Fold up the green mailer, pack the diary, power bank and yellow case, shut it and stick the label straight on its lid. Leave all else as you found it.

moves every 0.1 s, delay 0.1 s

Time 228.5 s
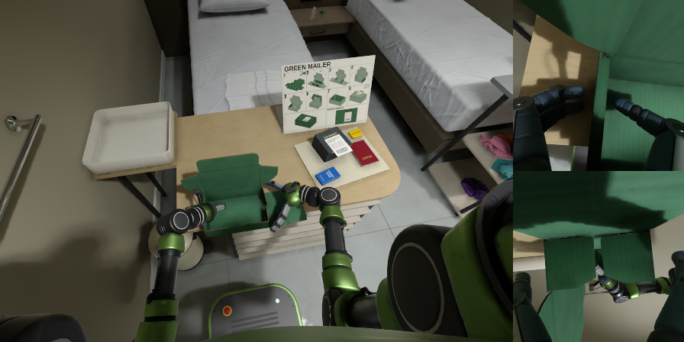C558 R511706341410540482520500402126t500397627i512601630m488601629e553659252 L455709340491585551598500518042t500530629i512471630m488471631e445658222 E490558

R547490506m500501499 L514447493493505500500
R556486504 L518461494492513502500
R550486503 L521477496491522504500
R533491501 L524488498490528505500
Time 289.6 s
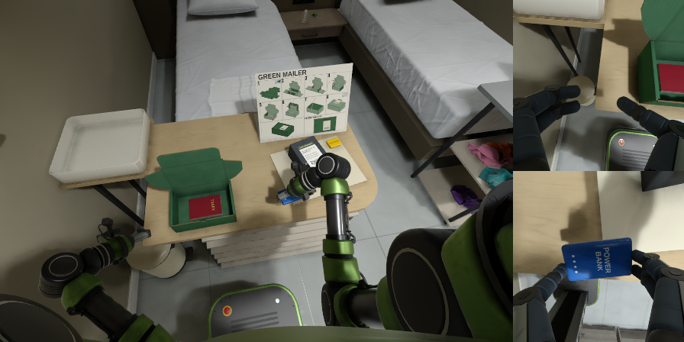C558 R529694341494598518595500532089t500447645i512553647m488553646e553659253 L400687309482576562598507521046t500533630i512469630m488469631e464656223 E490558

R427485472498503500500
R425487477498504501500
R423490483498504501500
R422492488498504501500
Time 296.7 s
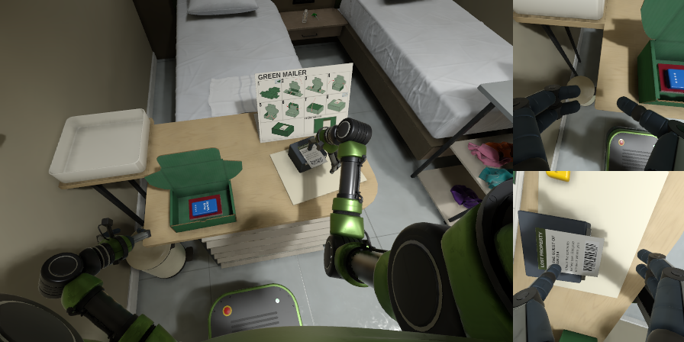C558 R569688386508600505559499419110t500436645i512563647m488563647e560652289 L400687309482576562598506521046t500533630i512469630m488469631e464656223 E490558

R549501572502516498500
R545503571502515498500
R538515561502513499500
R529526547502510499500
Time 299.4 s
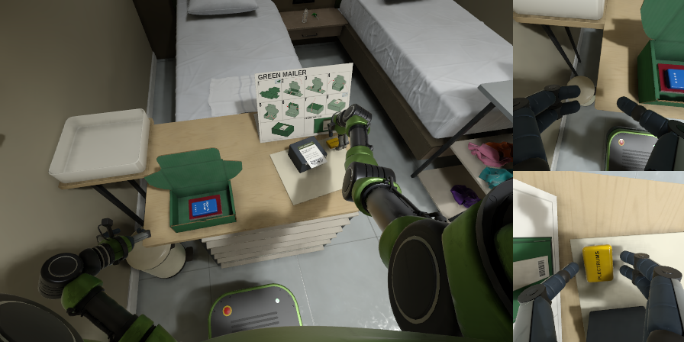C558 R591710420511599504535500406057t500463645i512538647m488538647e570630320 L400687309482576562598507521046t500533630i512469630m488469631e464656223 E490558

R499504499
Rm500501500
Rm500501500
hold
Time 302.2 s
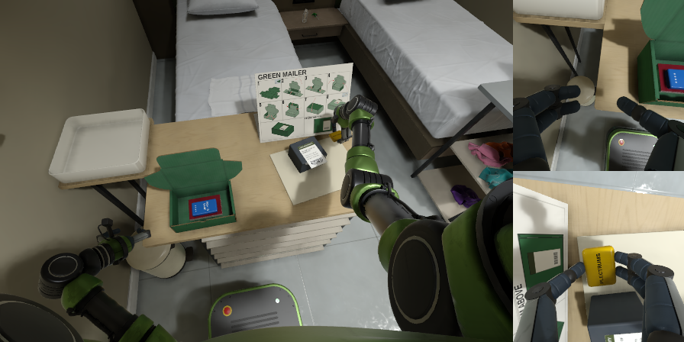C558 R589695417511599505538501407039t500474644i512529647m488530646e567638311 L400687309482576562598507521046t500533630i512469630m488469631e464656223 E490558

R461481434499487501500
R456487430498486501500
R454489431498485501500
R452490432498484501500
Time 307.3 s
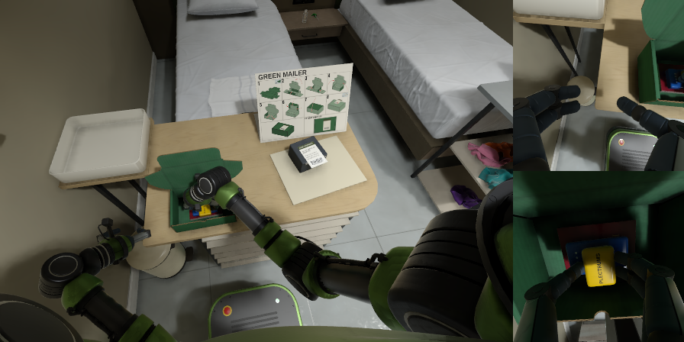C558 R452706338498599512598500518042t500471645i512530647m488531645e533654275 L400687309482576562598506521046t500533630i512469630m488469631e464656224 E490558

R501501500t500497500i500504500m500505500
Rt500491500i500507500m500510501
Rm500512501
Rm500513502
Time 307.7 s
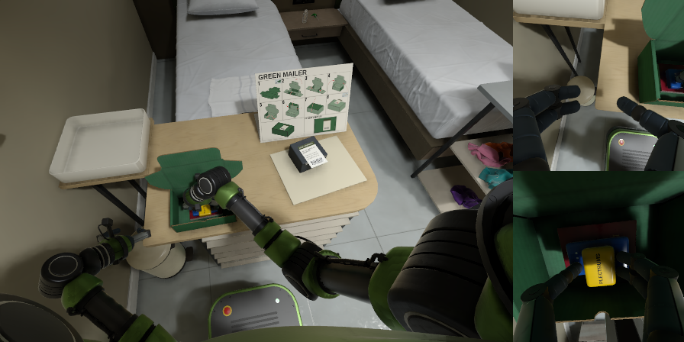C558 R452706338498599512598500518055t500464645i512536647m488535645e533654275 L400687309482576562598506521046t500533630i512469630m488469631e464656224 E490558

Rt500497501m500512502
hold
Rm500509501
R502501499
R502496499
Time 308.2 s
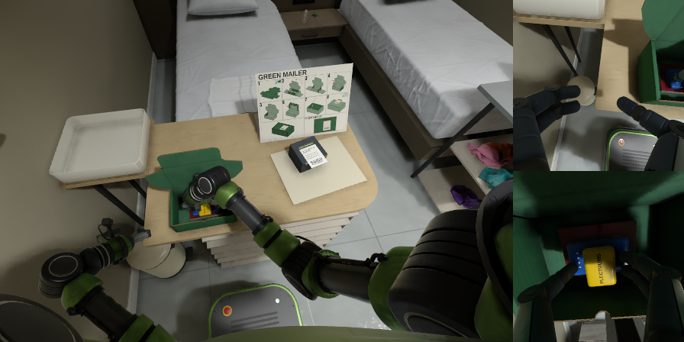C558 R452706338498599512598500518062t500461646i512538647m488541646e533654275 L400687310482576562598506521046t500533630i512469630m488469631e464656224 E490558

R502488499
R501472499
R502459499m500494500
R511455496m500491500
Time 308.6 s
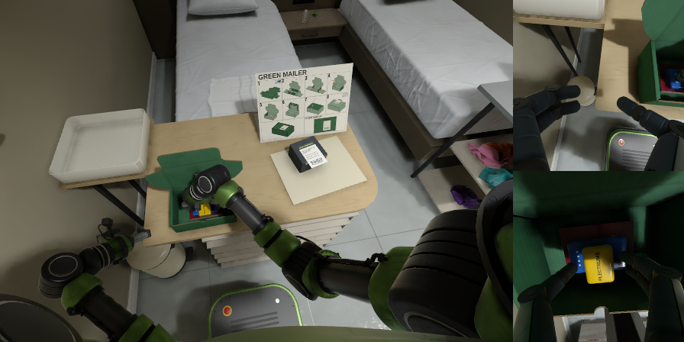C558 R453701338498599512598500518065t500461646i512538647m488548647e533654275 L400687309482576562598506521046t500533630i512469630m488469631e464656223 E490558

R520460494
R519474494
R512486496
hold
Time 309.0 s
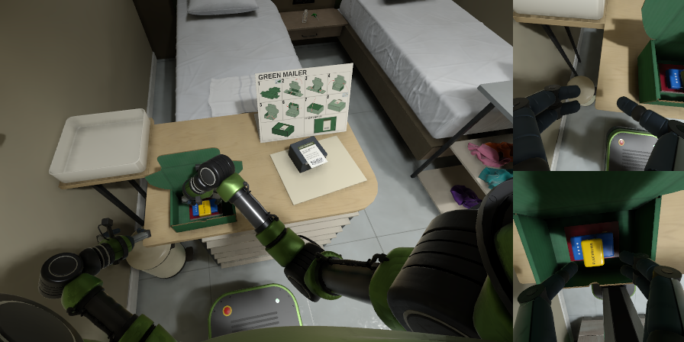C558 R457689337497599512598501518061t500461646i512538647m488539647e535655274 L400687309482576562598506521046t500533630i512469630m488469631e464656224 E490558

hold
hold
hold
Rt500495501i500505501m500504501
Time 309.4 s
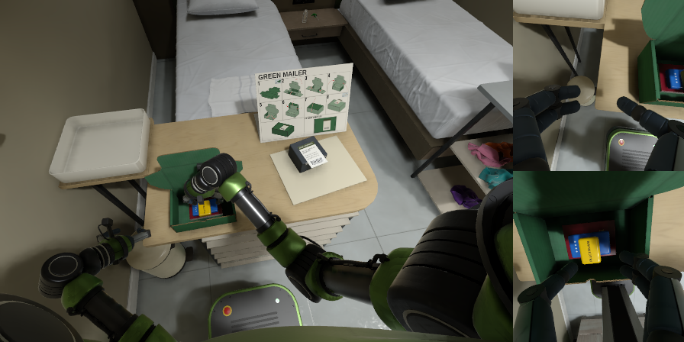C558 R458688336497599512598500518060t500461646i512538647m488539647e535655274 L400687309482576562598506521046t500533630i512469630m488469631e464656223 E490558

Rt500483503i500517503m500516503
Rt500472501i500529501m500528501
Rt500473499i500529499m500529498
Rt500480498i500520498m500521497
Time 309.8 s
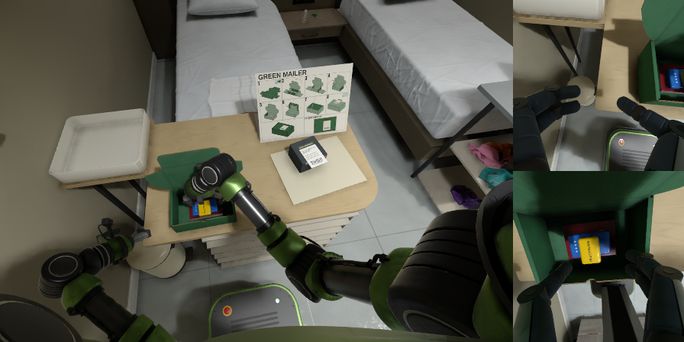C558 R458688336498599512598500518100t500441648i512558649m488558650e535655274 L400687309482576562598506521046t500533630i512469630m488469631e464656224 E490558

Rt500488498i500511498
Rm500505499
hold
R504499498499501501500t500504500i500497500m500496500 L502496501501500501500
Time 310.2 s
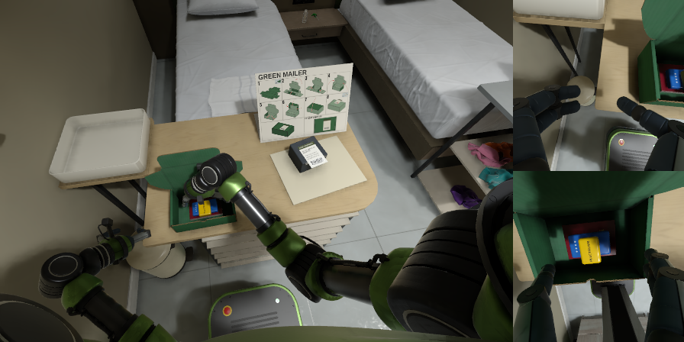C558 R458688336498599512598500518126t500425646i512573647m488574647e535655274 L400687309482576562598506521046t500533630i512469630m488469631e464656223 E490558

R519493490495505509500t500512500i500488500m500488500 L510481511505500504500
R535488482489510517500 L519464524509501507500
R545484477485515523500t500510499i500490499m500489499 L527453536513501508500
R545484477483518525500t500510499i500490499m500489499 L531450542515502508500
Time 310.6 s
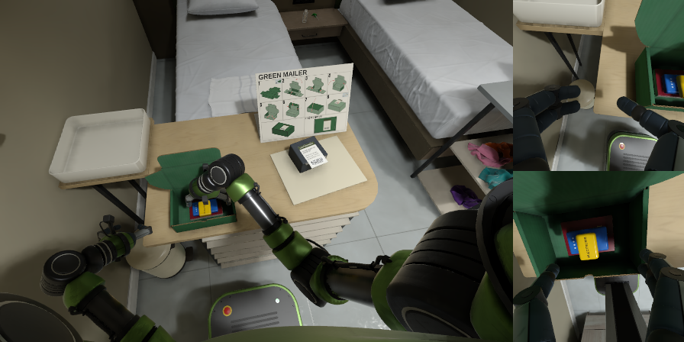C558 R465686333487599505599512511109t500436646i512562647m488563647e545658266 L404680314479572566597510521046t500533630i512469630m488469631e465655220 E490558

R539487481482520525500t500510500i500489500m500489500 L534451543517502507500
R531491486481522526500t500511500i500488500m500488500 L535453544518502506500
R523494491480524526500t500512500i500488499m500487497 L538455543519502505500
R517497495480525526500t500511497i500488495m500488494 L541457542520503504500
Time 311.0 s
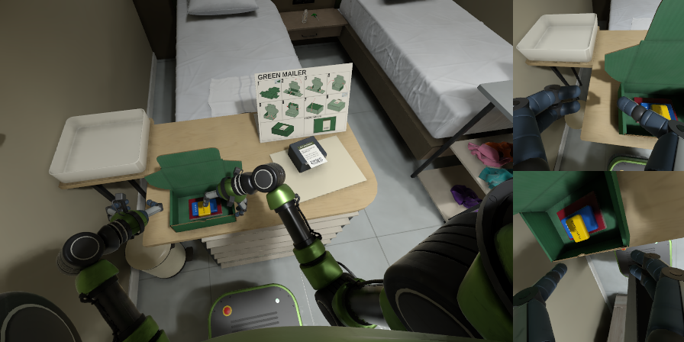C558 R476681327458590492590540483085t500448646i512550647m488550646e555659253 L414664330474556579597514521046t500533630i512469630m488469631e459655215 E490558

R509501500479527525500t500511492i500488490m500487488 L545459536520503502500
R502504505479528525500t500512486i500487485m500488487 L549461531521503500500
R494508510478529524500t500511486i500495492m500496493 L551465531521503498500
R488510514478529523500t500504493i500497493m500497494 L551468535521504497500
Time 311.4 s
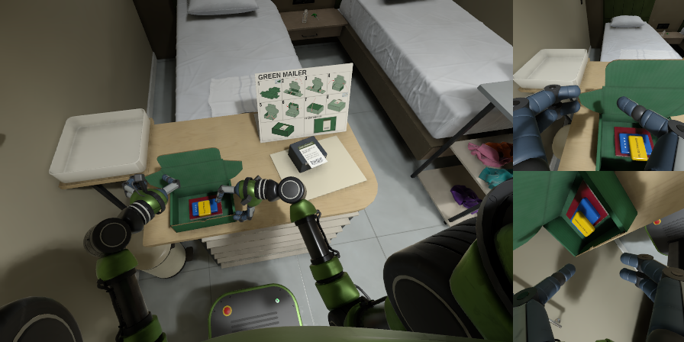C558 R478681327430571490564555447053t500463636i512534635m488533634e558658242 L429650342475537590597511522046t500533630i512469630m488469631e453655211 E490558

R480513518479529522500t500502497i500501499m500501500 L550472541520504496500
R476515520480527521500t500503500i500496498m500496498 L548476543518504495500
R482512516486520514500t500502498i500498498m500499499 L535483532513503496500
Rt500504499i500497499m500497499
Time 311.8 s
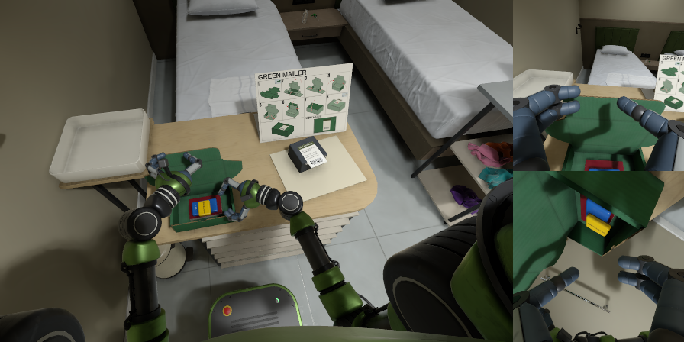C558 R471685334413549500528550418047t500467631i512532632m488531632e560657241 L446640356480518596598502520046t500533630i512469630m488469631e446657218 E490558

R497502502t500508496i500494498m500494498
R499499498500501501500t500499500i500501500m500501500
Rt500498500 L500499499
hold
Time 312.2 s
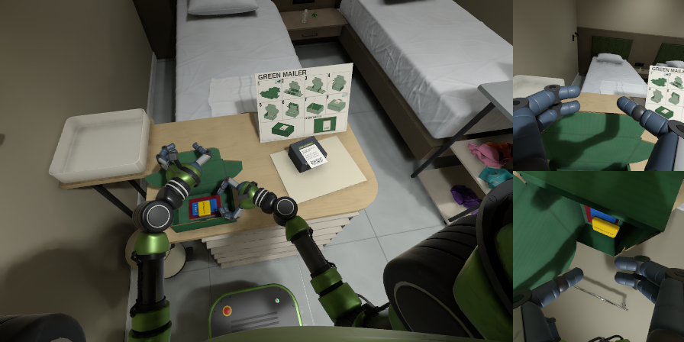C558 R469686335411546503522547415038t500472629i512528630m488528630e560657241 L449639358481514597598500519046t500533630i512469630m488469631e445657218 E490558

R500500500t500498500
hold
R499503500498500499500 L500501505
R497508500494500499500 L498502514
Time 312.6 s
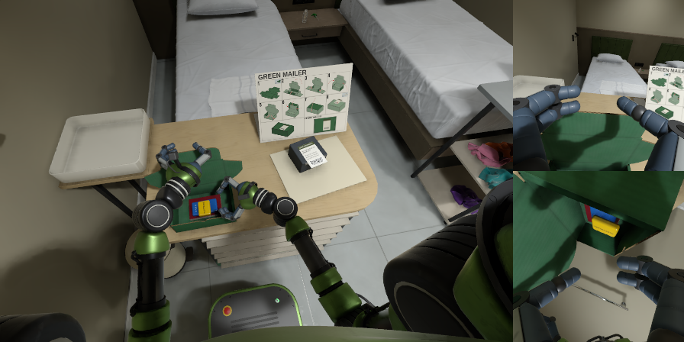C558 R469686335411546503521548415046t500468629i512531631m488531631e560657241 L448639358482514597598500519046t500533630i512469630m488469631e445657219 E490558

R494513500491500498500 L496504523
R493516500489500498500 L495505528
R494515500490500498500 L496507524
R496513500492500498500 L497508513
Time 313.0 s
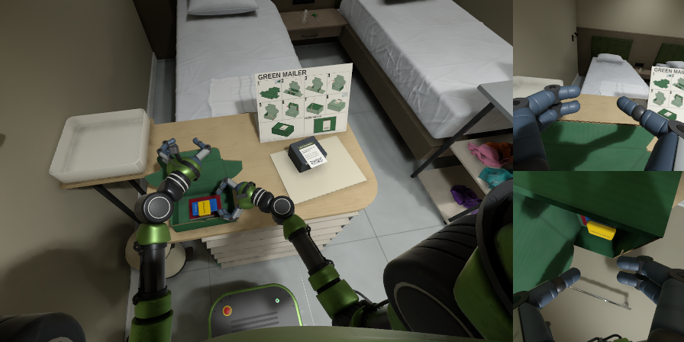C558 R468690335412548499522538410046t500468629i512531631m488531631e559658244 L447640366482514597598500519046t500533630i512469630m488469631e445658227 E490558

R499510500495500499500 L499510503
R500509499496500499500 L500511497
R501507499 L502510492501500500500
L503507486503500500500
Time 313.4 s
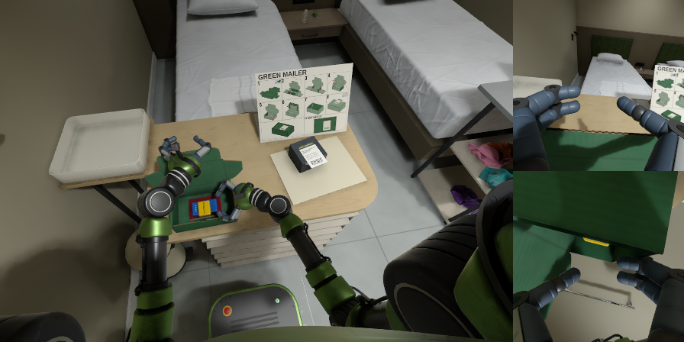C558 R467694335413548495523532408046t500468629i512530630m488531631e558658246 L447644368482514597598500519046t500533630i512469630m488469631e445658227 E490558

L504505481505500501500
L505505477507500501500
L505507477511500501500
R500503499501500500500i500503501 L505510477514501502500
